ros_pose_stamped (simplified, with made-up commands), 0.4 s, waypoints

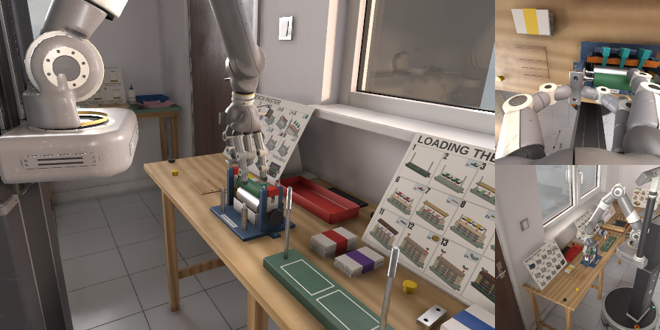R 427 231 144, -4 15 -99, 28 -95 -16, 15, tips 0 -22 158, 30 95 176, 0 15 160, -30 95 176. Base. Camera 236 -723 463, 21 92 -32, 98 -22 2
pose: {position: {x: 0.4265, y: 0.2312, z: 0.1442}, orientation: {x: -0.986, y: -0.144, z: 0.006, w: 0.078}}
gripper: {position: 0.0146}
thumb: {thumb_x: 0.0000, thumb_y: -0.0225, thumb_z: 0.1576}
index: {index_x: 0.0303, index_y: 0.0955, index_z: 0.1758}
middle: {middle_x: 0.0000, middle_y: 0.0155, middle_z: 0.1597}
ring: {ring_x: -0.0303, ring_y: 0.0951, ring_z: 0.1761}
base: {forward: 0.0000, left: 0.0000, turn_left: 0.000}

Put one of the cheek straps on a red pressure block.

pose: {position: {x: 0.4267, y: 0.2312, z: 0.1310}, orientation: {x: -0.986, y: -0.144, z: 0.006, w: 0.078}}
gripper: {position: 0.0003}
thumb: {thumb_x: 0.0000, thumb_y: -0.0141, thumb_z: 0.1531}
index: {index_x: 0.0303, index_y: 0.0960, index_z: 0.1755}
middle: {middle_x: 0.0000, middle_y: 0.0024, middle_z: 0.1525}
ring: {ring_x: -0.0303, ring_y: 0.0956, ring_z: 0.1759}
base: {forward: 0.0000, left: 0.0001, turn_left: 0.000}
